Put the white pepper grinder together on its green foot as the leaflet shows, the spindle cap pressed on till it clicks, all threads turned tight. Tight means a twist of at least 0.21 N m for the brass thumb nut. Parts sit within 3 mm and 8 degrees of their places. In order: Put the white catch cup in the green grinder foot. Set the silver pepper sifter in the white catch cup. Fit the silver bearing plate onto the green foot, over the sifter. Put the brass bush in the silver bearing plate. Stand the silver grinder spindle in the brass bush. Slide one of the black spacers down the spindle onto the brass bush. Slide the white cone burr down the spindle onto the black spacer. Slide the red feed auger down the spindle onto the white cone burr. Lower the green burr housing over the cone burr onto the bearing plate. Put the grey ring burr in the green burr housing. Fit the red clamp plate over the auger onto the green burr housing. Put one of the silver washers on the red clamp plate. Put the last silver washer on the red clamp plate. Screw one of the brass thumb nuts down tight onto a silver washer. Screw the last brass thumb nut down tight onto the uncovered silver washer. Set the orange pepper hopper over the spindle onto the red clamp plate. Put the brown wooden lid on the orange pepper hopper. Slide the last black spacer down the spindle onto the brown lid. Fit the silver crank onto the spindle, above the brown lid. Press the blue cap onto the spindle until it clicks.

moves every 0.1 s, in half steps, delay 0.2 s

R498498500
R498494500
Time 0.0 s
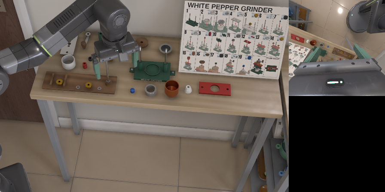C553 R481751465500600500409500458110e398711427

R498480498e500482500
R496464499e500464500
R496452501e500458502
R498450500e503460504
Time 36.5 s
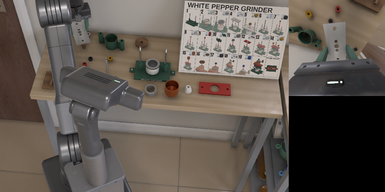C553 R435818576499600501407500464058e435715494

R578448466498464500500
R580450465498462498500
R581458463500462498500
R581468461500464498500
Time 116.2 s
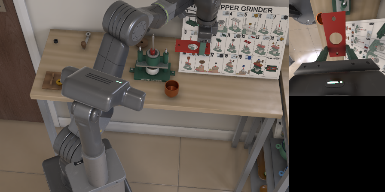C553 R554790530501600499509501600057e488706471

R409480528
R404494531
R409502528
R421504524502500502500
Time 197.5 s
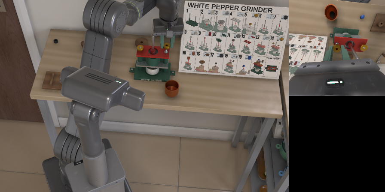C553 R524804541500600501400500491026e475703475

R499512496
R498506498
hold
hold
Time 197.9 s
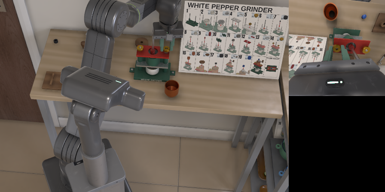C553 R524808541500600501400500491027e475704476

R498502498500542500500
R498502498500584500500
R498502498500598500500
R498502498500600500500
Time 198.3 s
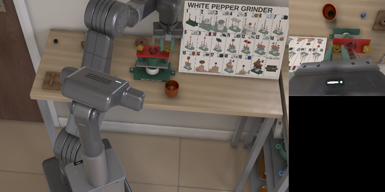C553 R524808541500600501400500504026e475705476

R500502498500602500500
R500502498500602502500
R500500498500600502500
R500500498500600500500
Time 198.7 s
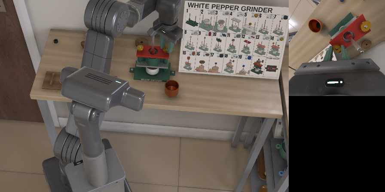C553 R524808541500600501430500572026e475705476

R500500498500600500500
R499500496500600500500
R499500496500600500500
R499500496500600500500
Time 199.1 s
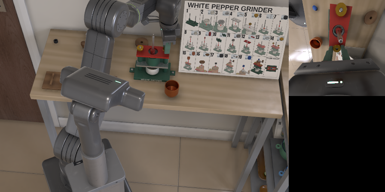C553 R524808541500600500499500600026e475705476

R499500496500600500500
R499500496500600500500
R499500496500600500500
R499500496500600500500
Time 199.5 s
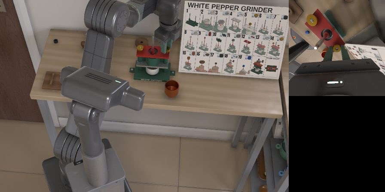C553 R524808542500600501562500579026e475705476

R499500496500600500500
R497500496500594500500
R497500496500558500500
hold
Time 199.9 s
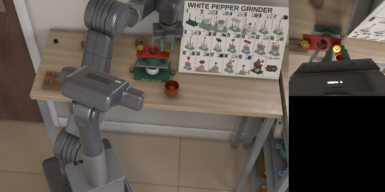C553 R524808542500600501600500504026e475705476

hold
hold
R499500496500500500510
hold
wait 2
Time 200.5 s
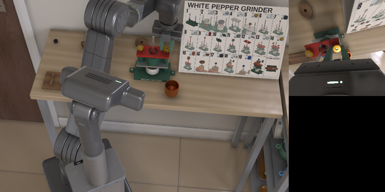C553 R524808542500600501597500478026e475704476

hold
hold
R498498498500474500500
R498498498500430500500
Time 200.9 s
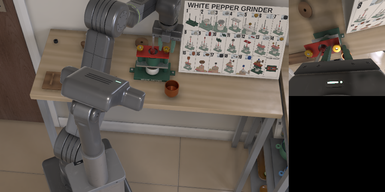C553 R524808541500600501598500478036e475705476

R498498498500402500500
R500498498500392500500
R500498498500392500500
R498498498500392500500
